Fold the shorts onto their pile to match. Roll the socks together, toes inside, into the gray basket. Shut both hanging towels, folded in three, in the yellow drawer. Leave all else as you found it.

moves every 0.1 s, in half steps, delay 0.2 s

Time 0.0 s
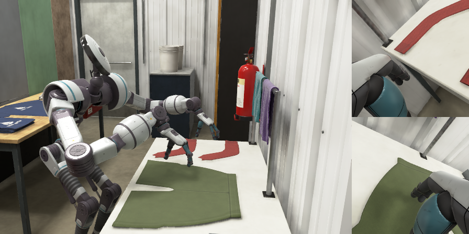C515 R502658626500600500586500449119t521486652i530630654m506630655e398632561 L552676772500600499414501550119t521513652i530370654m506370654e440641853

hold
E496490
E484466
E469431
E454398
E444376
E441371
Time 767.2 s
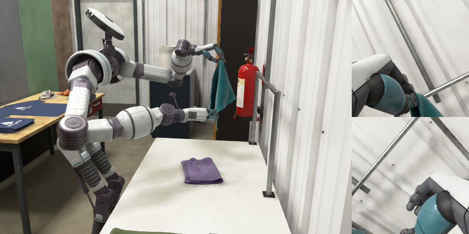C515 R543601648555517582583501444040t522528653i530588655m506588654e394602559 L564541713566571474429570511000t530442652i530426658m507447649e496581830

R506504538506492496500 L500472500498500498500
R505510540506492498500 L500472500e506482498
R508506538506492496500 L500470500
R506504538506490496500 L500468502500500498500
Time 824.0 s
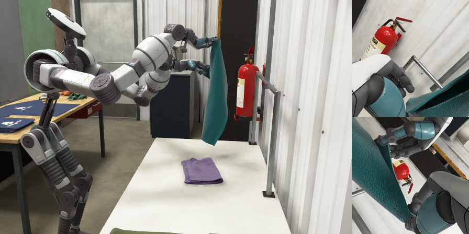C515 R551511682599491509495537593000t519551652i530563655m506563653e419564605 L544554696575534443439500421045t521475653i530409655m506409654e443607785

L504500500
hold
hold
L500500498500496500500
L502502496500492500500
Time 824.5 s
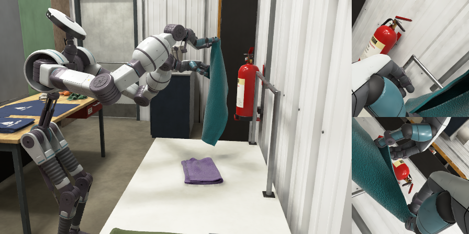C515 R551511682599491509495537593000t519551652i530563655m506563653e419564605 L545555695575534443439500421045t521475653i530409655m506409654e443607784

L504502492500488500500
L504502490500484500500
L504500490500482500500
L504500490500482500500
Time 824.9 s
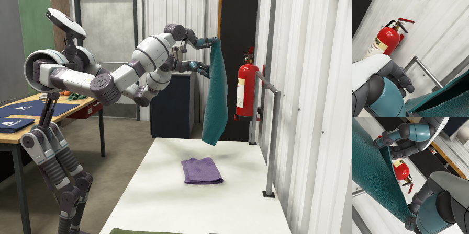C515 R551511682599491509495537593000t519551652i530563655m506563653e419564605 L546555695578534448444500417045t521475653i530409655m506409654e443607782

L504500490500484500500e507486470
L504502492500484500500e506486472
L504502492500486500500e504488474
L504502494500488500500
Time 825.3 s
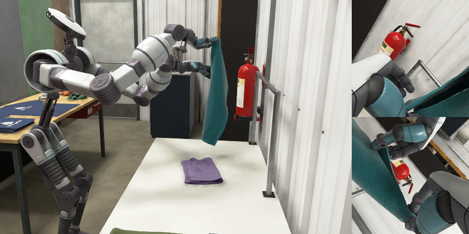C515 R551511682599491509495537593000t519551652i530563655m506563653e419564605 L547555693584534457454500411045t521475653i530409655m506409654e444605775

L502500496
hold
hold
hold
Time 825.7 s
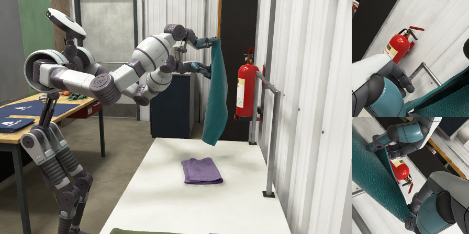C515 R551511682599491509495537593000t519551652i530563655m506563653e419564605 L547555692586534463460500408045t521475653i530409655m506409654e445603770

hold
hold
hold
hold
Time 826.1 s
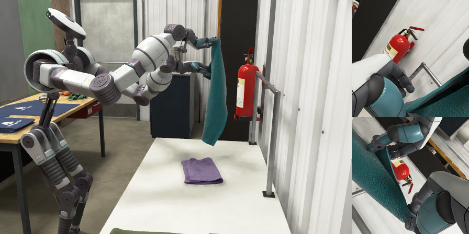C515 R551511682599491509495537593000t519551652i530563655m506563653e419564605 L547555693586534463460500408045t521475653i530409655m506409654e445603770

hold
L502500502
hold
L500500500
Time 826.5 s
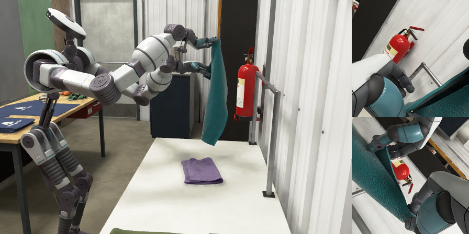C515 R551511682599491509495537593000t519551652i530563655m506563653e419564605 L547555692586534463460500408045t521475653i530409655m506409654e445603770

hold
hold
hold
hold
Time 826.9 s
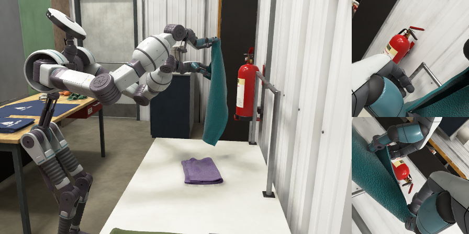C515 R551511682599491509495537593000t519551652i530563655m506563653e419564605 L547555693586534463460500408045t521475653i530409655m506409654e445603770

hold
hold
hold
hold
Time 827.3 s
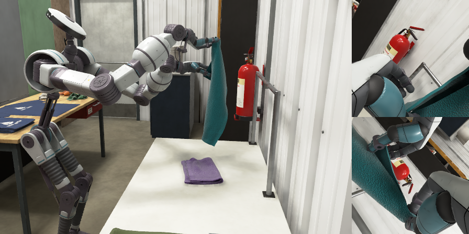C515 R551511682599491509495537593000t519551652i530563655m506563653e419564605 L547555693586534463460500408045t521475653i530409655m506409654e445603770

hold
hold
hold
hold
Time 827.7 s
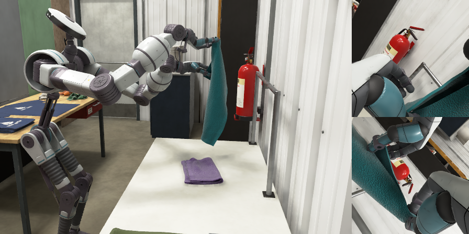C515 R551511682599491509495537593000t519551652i530563655m506563653e419564605 L547555693586534463460500408045t521475653i530409655m506409654e445603770

hold
hold
hold
hold
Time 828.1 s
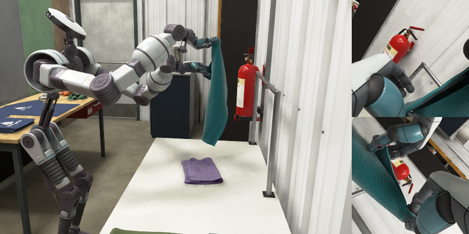C515 R551511682599491509495537593000t519551652i530563655m506563653e419564605 L547555693586534463460500408045t521475653i530409655m506409654e445603770

hold
hold
hold
hold
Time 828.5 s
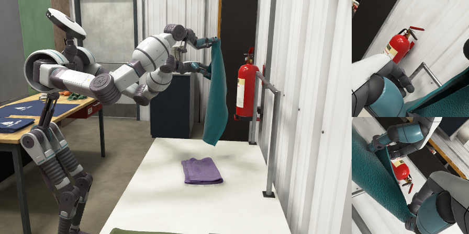C515 R551511682599491509495537593000t519551652i530563655m506563653e419564605 L547555693586534463460500408045t521475653i530409655m506409654e445603770

hold
hold
hold
hold
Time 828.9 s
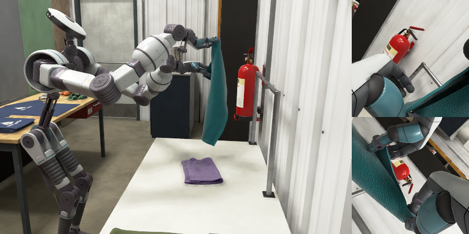C515 R551511682599491509495537593000t519551652i530563655m506563653e419564605 L547555693586534463460500408045t521475653i530409655m506409654e445603770

hold
hold
hold
hold
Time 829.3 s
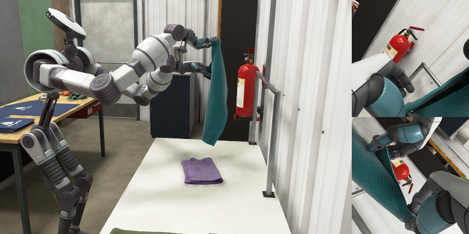C515 R551511682599491509495537593000t519551652i530563655m506563653e419564605 L547555693586534463460500408045t521475653i530409655m506409654e445603770

hold
hold
hold
hold
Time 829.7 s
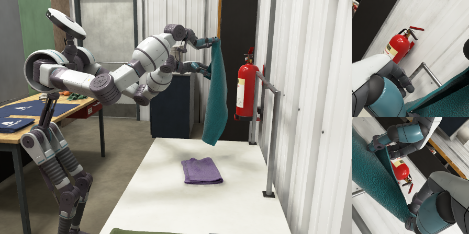C515 R551511682599491509495537593000t519551652i530563655m506563653e419564605 L547555693586534463460500408045t521475653i530409655m506409654e445603770

hold
hold
Lt500498500i500502500m500501500
Lt500494500i500505500m500504500
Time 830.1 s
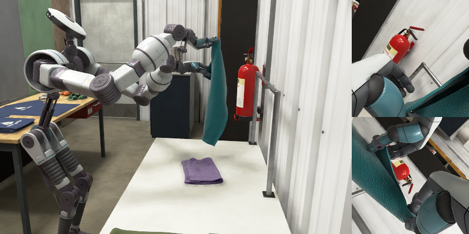C515 R551511682599491509495537593000t519551652i530563655m506563653e419564605 L547555693586534463460500408045t521475653i530409655m506409654e445603770

Li500506500
Lt500495500i500506500m500504500
Lt500496500i500506500m500504500
Lt500497500i500506500m500504500
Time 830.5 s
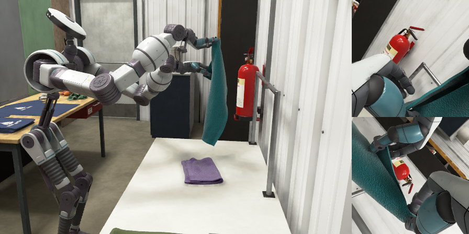C515 R551511682599491509495537593000t519551652i530563655m506563653e419564605 L547555693586534463460500408036t521470653i530414655m506412654e445603770

Lt500496500i500506500m500504500
Lt500496500i500506500m500504500
Lt500496500i500506500m500504500
Lt500496500i500506500m500504500
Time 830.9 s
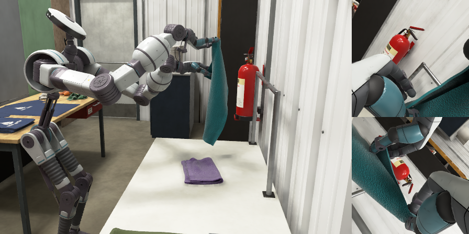C515 R551511682599491509495537593000t519551652i530563655m506563653e419564605 L547555693586534463460500408025t521466653i530422655m506417654e445603770

Lt500496500i500506500m500504500
Lt500496500i500506500m500504500
Lt500496500i500506499m500504500
Lt500496500i500507499m500504500
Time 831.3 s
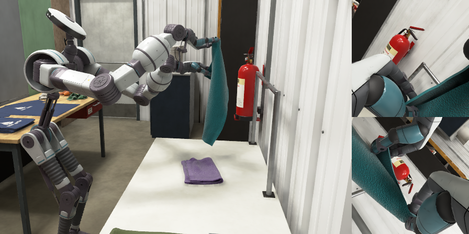C515 R551511682599491509495537593000t519551652i530563655m506563653e419564605 L547555693586534463460500408014t522461653i530429655m506423654e445603770

Lt500495500i500506500m500504500
Lt500495500m500504500
Lt500494500i500505499m500504500
Lt500493499m500504500
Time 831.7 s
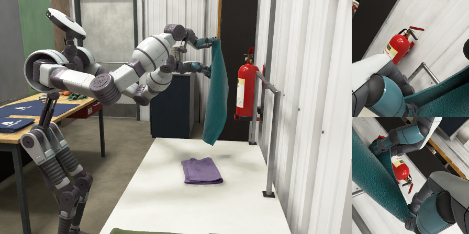C515 R551511682599491509495537593000t519551652i530563655m506563653e419564605 L547555693586534463460500408005t522457654i530435656m506428654e445603770

Lt500497499m500505500
Lm500505500
Lm500505500
Lm500505500
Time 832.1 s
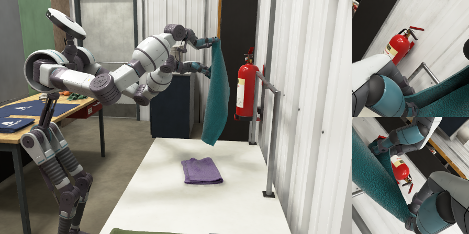C515 R551511682599491509495537593000t519551652i530563655m506563653e419564605 L547555693586534463460500408002t522457654i530436655m506433654e445603770

Lt500491498i499506498m500501499
Lt502478493i499514494m500504497
Lt503466487i498522490m501508495
Lt504462484i498526488m501510495
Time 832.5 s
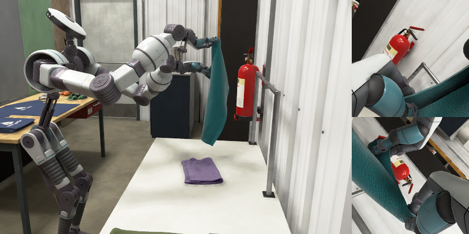C515 R551511682599491509495537593000t519551652i530563655m506563653e419564605 L547555693586534463460500408001t521457654i530436655m506436654e445603770

hold
hold
hold
hold
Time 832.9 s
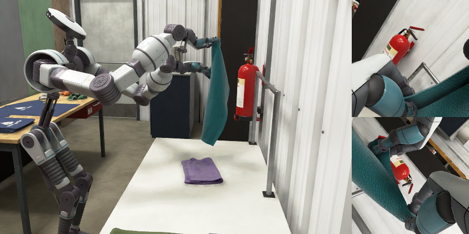C515 R551511682599491509495537593000t519551652i530563655m506563653e419564605 L547555693586534463460500408000t520455654i530438655m506437653e445603770

hold
hold
hold
hold
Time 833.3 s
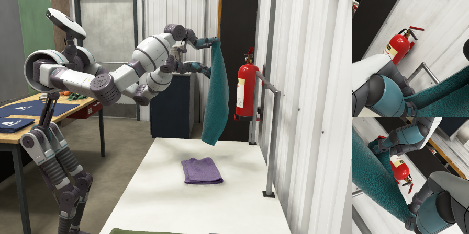C515 R551511682599491509495537593000t519551652i530563655m506563653e419564605 L547555693586534463460500408000t519455654i530438655m506437653e445603770

hold
hold
hold
hold
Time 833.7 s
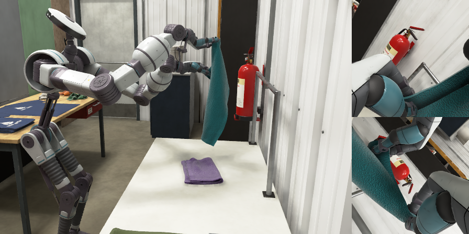C515 R551511682599491509495537593000t519551652i530563655m506563653e419564605 L547555693586534463460500408000t519455654i530438655m506437653e445603770

hold
R500498498500498502500 L502498506504502500500
L502496512506504502500
R500496496502496502500 L504492516508506502500
R500496496502496502500 L504490516510506502500
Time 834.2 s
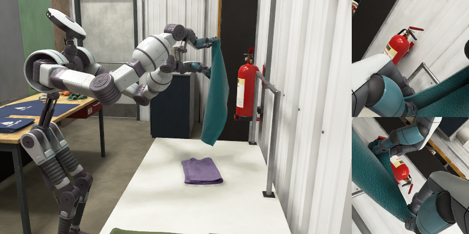C515 R551511682599492509494537593000t519551652i530563655m506563653e419564605 L548555693586535463460501409000t519455654i530438655m506437653e445603771

R500496494502494504500 L506490518512508502500
R500496494502494504500 L504490520514508500500
R502498494502494504500 L504490522514510500500m500509495
R500498494504494504500 L506488522516512500500e507486540
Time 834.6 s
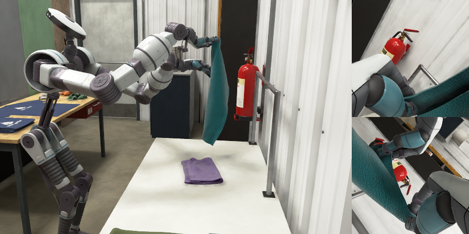C515 R551510681599494513490535593000t519551652i530563655m506563653e419564606 L549553697584539461455507411000t520455654i530438655m506438653e446601775

R500498492504492504500 L508486524518512502500e507482544
R500498492504492504500 L506486524518512500500t506463484e505480544
R500498494502492504500 L506484522520514500500
R500500494502492504500 L506484524522514500500
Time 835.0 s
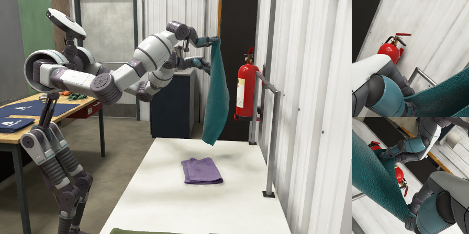C515 R551510680598496517485532593000t519551652i530563655m506563653e420564606 L550551701580544460449517416000t519455654i530438655m505438653e447599783

R500502494504492504500 L506486526522514500500
R500502494504492504500 L508484528522514500500
R500504494504490506500 L508482528522516498500
R500504494504490506500 L508482526524516498500
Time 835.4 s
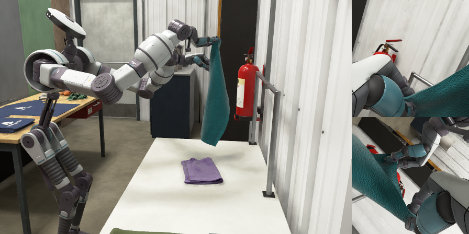C515 R551510679597498523479530593000t519551652i530563655m506563653e420564607 L551549706577550460441529424000t519455654i530438655m505438653e448595791

R500506492504490506500 L506484526524516498500e501472550
R500506494504492506500i498476489 L508482524526514498500e503468548
R500510494504492506500 L508482526526514498500
R500512496502490506500 L508486526526514500500
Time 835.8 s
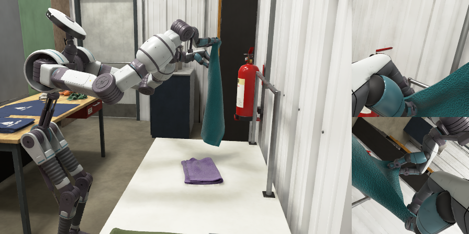C515 R551512678596501529471526592000t519551652i530563655m506563653e421564608 L552545711573556461435542437000t520455654i530438655m505438653e448591800

R502512494502490506500 L508482524526514500500
R502512496504490506500m501491495 L508484524526514500500
R500516498504492508500 L508486524526514500500
R500518496502492508500 L508486524524512500500
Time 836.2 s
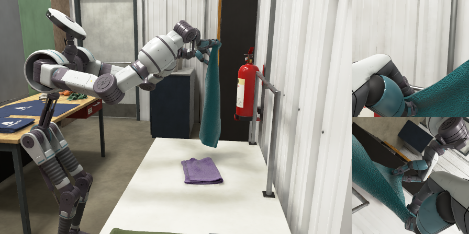C515 R552514677593505535464523591000t519550653i531563655m506562653e422565610 L553542716570562465430553452000t520455654i530438655m505438653e448584809

R500516498502492506500 L508486522524512500500m502509495e497464532
R500520498502490506500 L508488520524510500500
R500518498502492506500 L508488520524510502500
R502520498502492506500 L508490518524510504500
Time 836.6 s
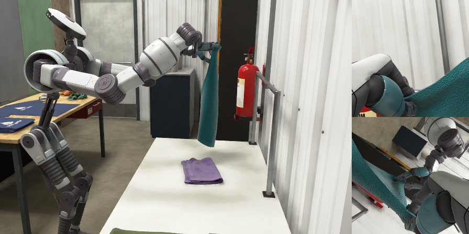C515 R551518677591508541458519589000t519550653i531563655m506562653e423565611 L555539720567568471426560468000t520455654i530438655m506438653e448578815

R502520500502492506500 L508488518522508502500
R500520500502492506500 L508490516522508502500
R500522500502494506500 L508492516520508504500
R500520500502494506500 L506490516518508504500
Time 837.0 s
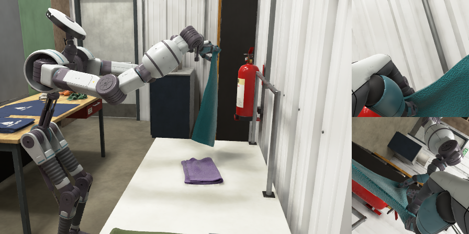C515 R552522678588511547452515586000t519550653i531563655m506562653e424566613 L556537724565573478424563483000t520455654i530438655m507438653e448572819

R502520500502494506500 L506492514518508504500
R502518500500494506500 L506494514518506504500
R502520500500494504500 L506494512516506504500e500470510
R500518500500494504500 L506492512514506504500
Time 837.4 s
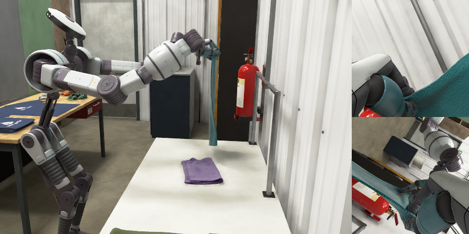C515 R552526679585514551447512584000t519550653i531563655m506562653e425567615 L557536726562577484422562496000t520455654i530438655m507438653e448567821

R500518500500496504500 L506492512514506504500
R500516500500496504500 L506494510512506504500
R500516498500496504500 L504494510510504504500
R500514498500496504500 L504496508510504504500
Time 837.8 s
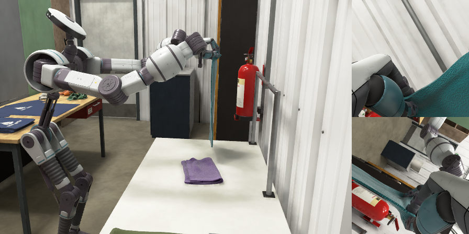C515 R552530680582516554444510582000t519550653i531563655m506562653e426567617 L558534728559580490420560505000t520455654i530438655m507438653e448562822

hold
hold
hold
L502500506
